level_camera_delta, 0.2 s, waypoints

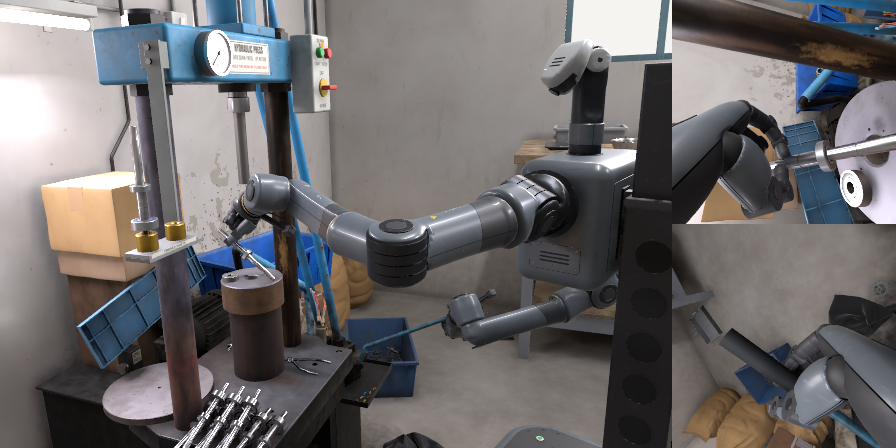R 318 644 1467, -17 -1 98, 23 97 5, 14, tips 17 29 124, 24 56 122, 6 64 125, -14 64 121. L -258 329 1191, -65 74 14, -2 18 -98, 0, tips 15 -36 107, 25 -54 109, 6 -45 63, -14 -43 56. Base. Camera 1168, -1 24 97, 100 4 0

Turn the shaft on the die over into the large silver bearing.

R504510500498500503499t500501499i500500501m500500500r500500500 L500520510498526487500t503495497i499508495m500500500r500500500 B500500500
